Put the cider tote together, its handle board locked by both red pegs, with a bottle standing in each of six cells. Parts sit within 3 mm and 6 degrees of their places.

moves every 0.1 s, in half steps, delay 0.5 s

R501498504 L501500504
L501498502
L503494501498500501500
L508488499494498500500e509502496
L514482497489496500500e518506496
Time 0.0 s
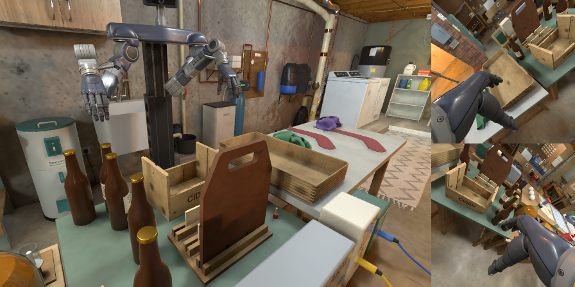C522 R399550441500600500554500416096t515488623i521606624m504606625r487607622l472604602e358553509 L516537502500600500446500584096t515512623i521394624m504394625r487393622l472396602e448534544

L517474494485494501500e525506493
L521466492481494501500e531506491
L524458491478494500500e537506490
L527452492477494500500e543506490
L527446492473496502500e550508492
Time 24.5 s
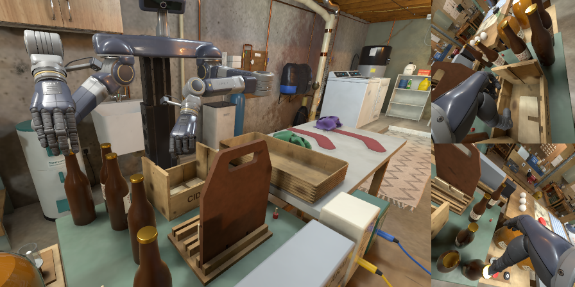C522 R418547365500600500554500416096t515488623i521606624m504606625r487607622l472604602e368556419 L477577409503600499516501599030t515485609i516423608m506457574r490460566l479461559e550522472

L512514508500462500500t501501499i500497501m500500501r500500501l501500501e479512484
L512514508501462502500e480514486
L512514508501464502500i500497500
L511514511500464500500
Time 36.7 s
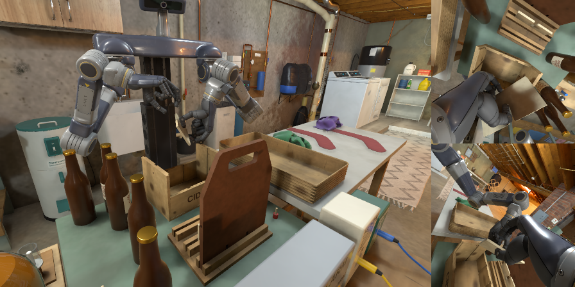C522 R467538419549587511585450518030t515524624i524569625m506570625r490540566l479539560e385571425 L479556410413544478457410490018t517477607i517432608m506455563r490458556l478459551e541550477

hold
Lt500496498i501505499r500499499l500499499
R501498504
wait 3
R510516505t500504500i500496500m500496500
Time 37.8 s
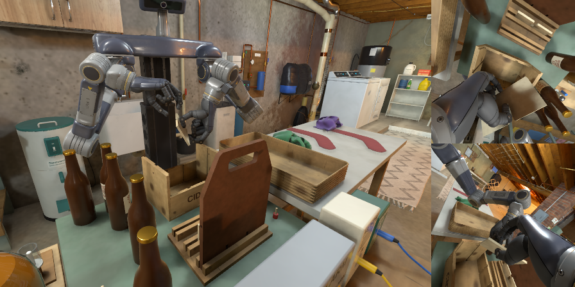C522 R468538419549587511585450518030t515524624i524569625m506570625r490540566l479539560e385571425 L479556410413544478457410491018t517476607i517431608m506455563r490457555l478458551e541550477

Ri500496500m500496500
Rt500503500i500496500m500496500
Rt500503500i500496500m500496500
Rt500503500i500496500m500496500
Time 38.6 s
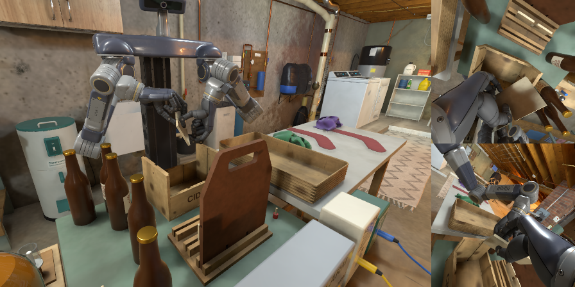C522 R473546419548587511585451517014t515531624i524560625m506561625r490540566l479539560e388576430 L479556410413544478457410491018t517476607i517431608m506455563r490457555l478458551e541550477

Rt500499500i500497500m500495500
Rt500504499i499498499m500499499
Rt501513496i498495498m500496497r500500498l500500498
Rt502521492i498493496m500494495r500500497l501500497 L501498502500498500500
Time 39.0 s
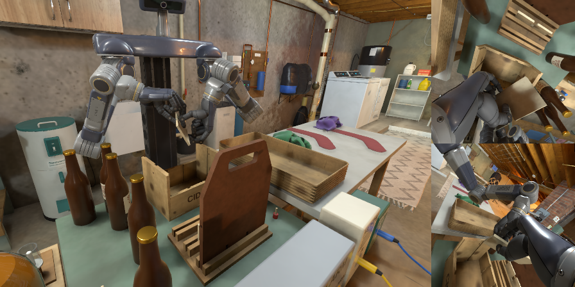C522 R473546419548587511585451517006t515535624i524555625m506556625r490540566l479539560e388576430 L479556410413544478457410491018t517476607i517431608m506455563r490457555l478458551e541550477

Ri498492496
Rt502519493i498490496m499491496r500500497l501501497
Rr500500497
Rl500500498
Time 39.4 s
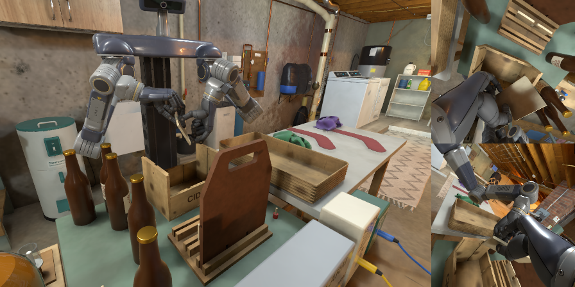C522 R473546419548587511585451517003t515534624i524552625m506553625r490540566l479539560e388576430 L479556410413544478457410491018t517476607i517431609m506455563r490457555l478458551e541550477

Rr500500497l500500498 Lt500497498i500505498
Lt500499500i500502500
Rr500501497l500501498 Lt500501500i500499500
Lt500503500i500498500
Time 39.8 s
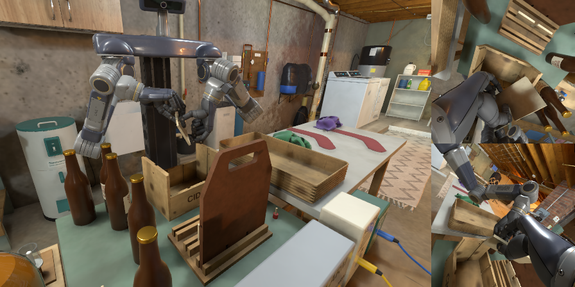C522 R473546419548587511585451517001t515537624i524553625m506554625r490540562l479540556e388576430 L479556410413544477457410490018t517476607i517431609m506455563r490457555l478458551e541550477

Lt500504500i500496500
Rr500501498l500501498 Lt500505500i500495500
Li499495499m500501505r500501504l500502503
Lm500500506l500501503
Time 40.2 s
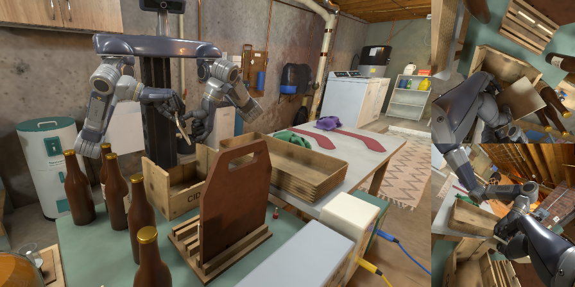C522 R473546419548587511585451517001t515537624i524552625m506553625r490540559l478540553e388576430 L479556410413544477457410490018t516477607i517431609m506455563r490457555l478458551e541550477

Rr500502499 Lm500500507r500502507l501502506
L508494505m500500506r500501504l501501503
L518490508m500501505r500500502l501502504
L522488509t500499500r500500502l501501503e516490509
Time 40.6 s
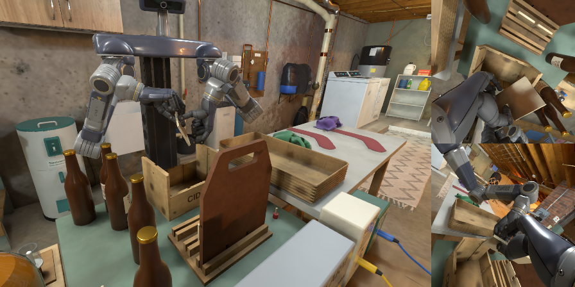C522 R473546419548587511585451517001t515537624i524552625m506553625r490542556l478541551e388576430 L479556410413544477457410490026t516482607i517426609m506456564r490458556l478458551e541550477

L521490509r500500502e521486509
L513494506l500500502e513490506
L503496503r500500502
hold
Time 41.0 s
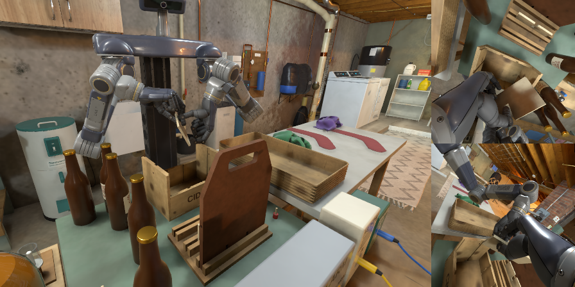C522 R473546419548587511585451517001t515537624i524552625m506553625r490543555l478542551e388576430 L481555410413544477457410490027t517482607i516424608m506456572r490459562l479461556e542550477

hold
Lr500500501
hold
L499500503
